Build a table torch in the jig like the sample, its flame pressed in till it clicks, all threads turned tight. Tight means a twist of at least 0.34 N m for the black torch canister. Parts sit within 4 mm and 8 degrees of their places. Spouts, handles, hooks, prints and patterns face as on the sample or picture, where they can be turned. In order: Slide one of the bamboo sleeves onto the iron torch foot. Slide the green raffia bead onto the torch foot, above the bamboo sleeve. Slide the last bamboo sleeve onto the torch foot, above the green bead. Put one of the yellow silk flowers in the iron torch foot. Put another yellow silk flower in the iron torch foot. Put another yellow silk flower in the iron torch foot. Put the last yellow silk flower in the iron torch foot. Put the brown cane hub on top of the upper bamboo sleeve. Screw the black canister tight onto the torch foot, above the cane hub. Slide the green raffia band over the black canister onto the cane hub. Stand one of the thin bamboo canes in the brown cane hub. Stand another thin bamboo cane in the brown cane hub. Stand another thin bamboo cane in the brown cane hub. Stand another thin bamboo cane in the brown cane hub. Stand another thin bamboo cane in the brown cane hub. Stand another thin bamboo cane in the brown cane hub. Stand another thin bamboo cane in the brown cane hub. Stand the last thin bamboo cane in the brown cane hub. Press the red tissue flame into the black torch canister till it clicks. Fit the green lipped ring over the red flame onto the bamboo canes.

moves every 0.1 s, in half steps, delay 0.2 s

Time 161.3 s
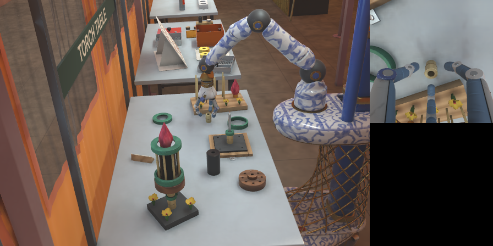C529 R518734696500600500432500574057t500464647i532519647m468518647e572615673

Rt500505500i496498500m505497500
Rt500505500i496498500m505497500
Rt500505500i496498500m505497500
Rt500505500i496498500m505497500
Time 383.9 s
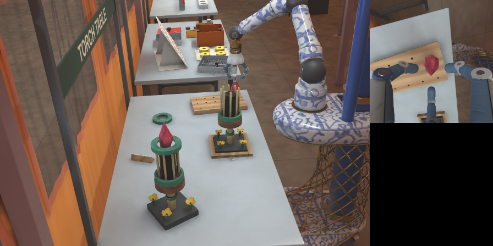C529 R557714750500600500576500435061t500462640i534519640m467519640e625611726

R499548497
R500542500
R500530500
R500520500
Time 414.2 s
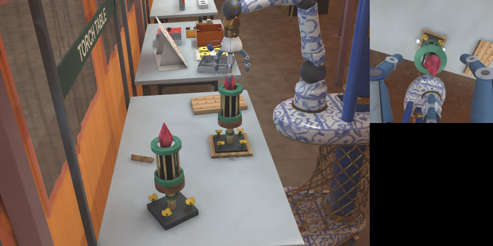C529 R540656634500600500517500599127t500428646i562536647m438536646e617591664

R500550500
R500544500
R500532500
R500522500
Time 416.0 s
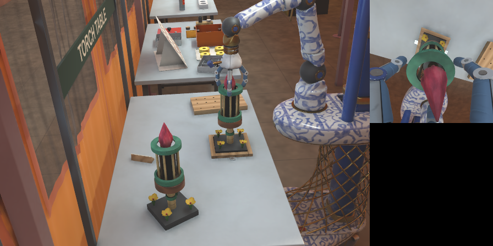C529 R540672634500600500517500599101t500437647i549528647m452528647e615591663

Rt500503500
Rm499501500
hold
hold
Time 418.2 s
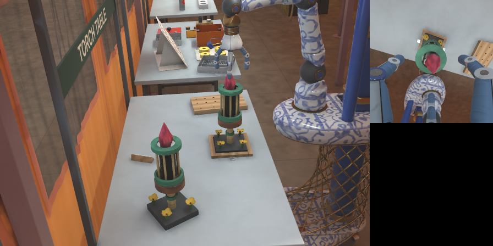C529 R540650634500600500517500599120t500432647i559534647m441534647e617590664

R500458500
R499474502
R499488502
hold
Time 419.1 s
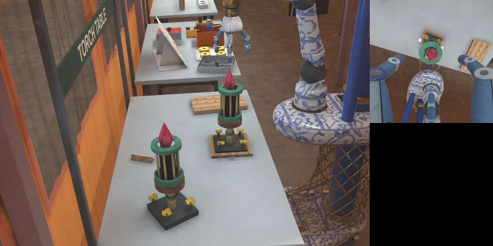C529 R540635634500600500516500599120t500432647i559534647m441534647e614591663

R495546504500502500500
R495540504
R498526503
R501512503
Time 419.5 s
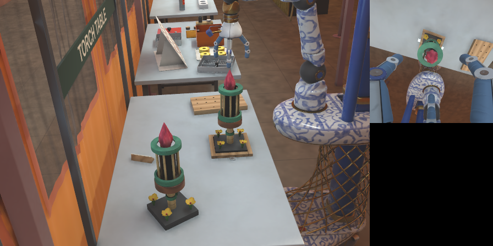C529 R540642635500600500518500598126t500429647i561536647m438536647e615591663

R500504500
hold
R500500500
hold
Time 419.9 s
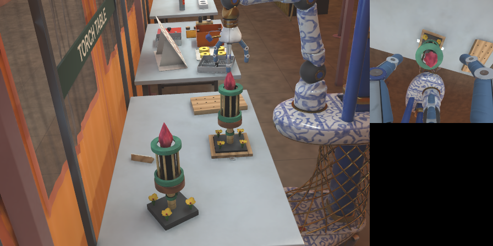C529 R539646635500600500518500598126t500429647i561536647m438536647e616591664

R500508500
R500518500
R500532500
R500544500
R500552500
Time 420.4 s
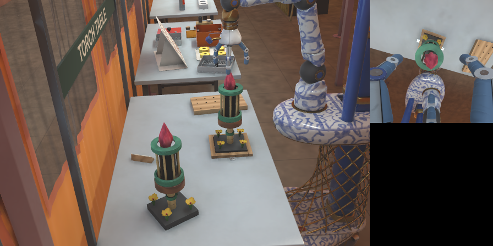C529 R539648635500600500518500598126t500429647i561536647m438536647e616591664

R500554500
R500554500
R498554499
R498550499
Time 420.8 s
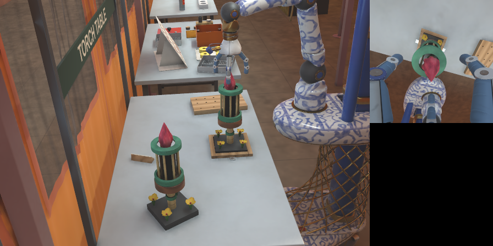C529 R539659635500600500518500598126t500429647i561536647m438536647e616591664

R500544500
R502532501
R500522500
R500512500
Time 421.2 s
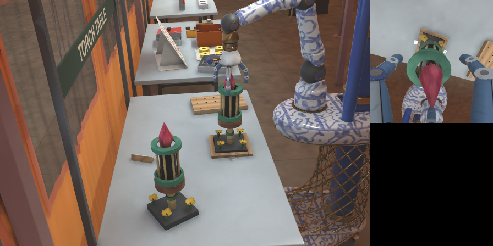C529 R539670635500600500518500598126t500429647i561536647m438536647e615591663

hold
hold
hold
Rt500507500i497498500m504498500
Rt500513500i492495500m509495500
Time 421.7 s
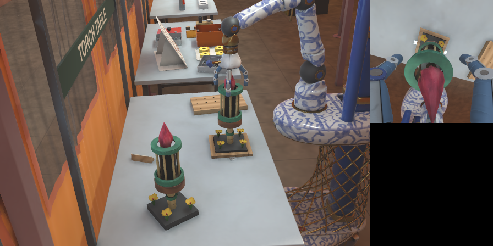C529 R539672635500600500518500598126t500429647i561536647m438536647e614591663

Ri491495500m510494500
Rt500503500i499500500m499500500
Ri497498500m503498500
Rt500494500i499499500m502499500
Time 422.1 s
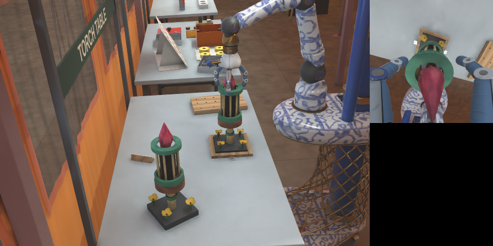C529 R539672635500600500518500598106t500440647i554531647m447531647e614591663

Rt500501500i497498500
Rt500504500i497498500m503499500
Rt500504500m503498500
Rt500506500i493496500m508495500
Rt500499500i501501500m499500500
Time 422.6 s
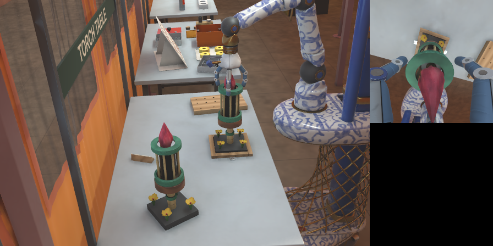C529 R539672635500600500518500598105t500439647i552530647m448530647e614591663

Rt500502500i497498500m503498500
Rt500506500i494496500m507495500
Rt500508500i490494500m511493500
Rt500506500i494497500m508495500
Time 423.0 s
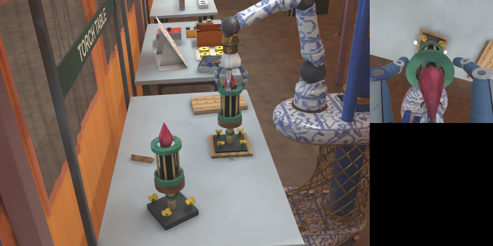C529 R539672635500600500518500598099t500441647i549528647m451529647e614591663

Rt500506500
Rt500505500i496498500m505497500
Rt500504500i497499500m504497500
Rt500503500i498500500m503498500
Rt500501500i499500500m502499500
R500498500t500500501i500499500m501500500
R499496502t500499500i501500500m499500500
Rt500499500m499500500
R500498500t500498499i502501500m498501500
R500498500t500497500i503502500m497501500
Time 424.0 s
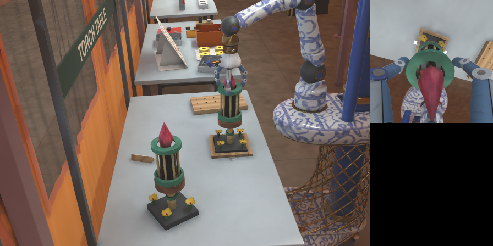C529 R539671635500600500518500598099t500441647i549528647m451529647e614591663

R500496500t500492500i508505500m492504500
Ri508505500m492505500
R500494500
R500486500m497502500
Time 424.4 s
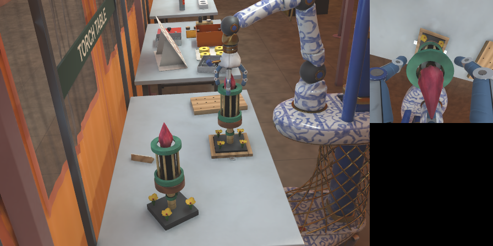C529 R539671635500600500518500598111t500435647i554531647m446531647e614591663

R500474500
R502458501i501501500
R502438501
R502420501
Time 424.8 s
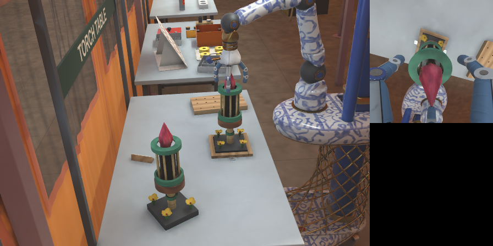C529 R539667635500600500518500598119t500432647i558533647m442534647e615591663

R500412500
R500408500
R500416500
R500430500
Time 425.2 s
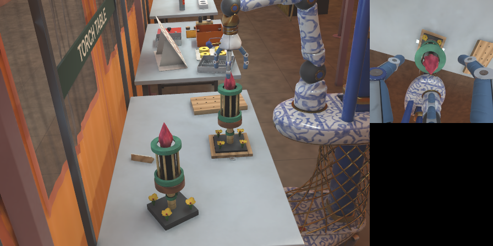C529 R539650635500600500518500598120t500432647i559534647m441534647e616591664

R500450500
R500466500
R500482500
R500494500
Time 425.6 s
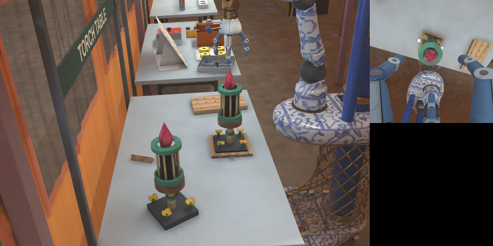C529 R539637635500600500518500598120t500432647i559534647m441534647e615591663

hold
hold
hold
hold
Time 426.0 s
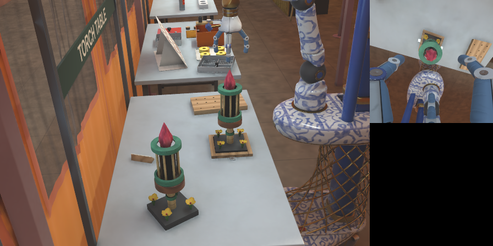C529 R539635635500600500518500598120t500432647i559534647m441534647e614591663

hold
hold
hold
hold
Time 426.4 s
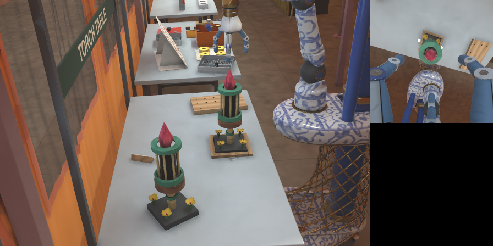C529 R539635635500600500518500598120t500432647i559534647m441534647e614591663

hold
hold
hold
hold
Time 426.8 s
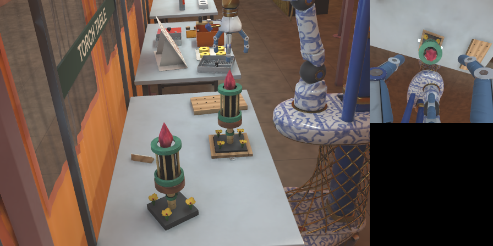C529 R539635635500600500518500598120t500432647i559534647m441534647e614591663

done
